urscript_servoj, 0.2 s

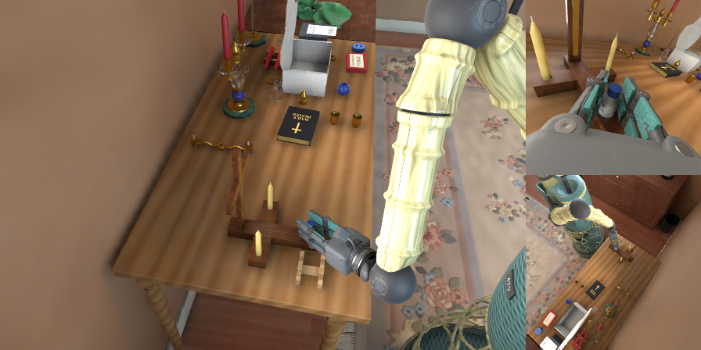R joints 135 -6 45 129 69 95 159, 625 -12 69, 82 -51 -27, -52 -85 0, 26. Torso joints 422. Camera 539 538 818, 24 -65 -73, -94 -34 -1
servoj([2.3598, -0.0971, 0.7840, 2.2590, 1.1967, 1.6588, 2.7676])
rq_move(196)
set_torso([0.422])

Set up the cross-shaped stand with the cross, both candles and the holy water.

servoj([2.3580, -0.0934, 0.7843, 2.2593, 1.1956, 1.6540, 2.7677])
rq_move(145)
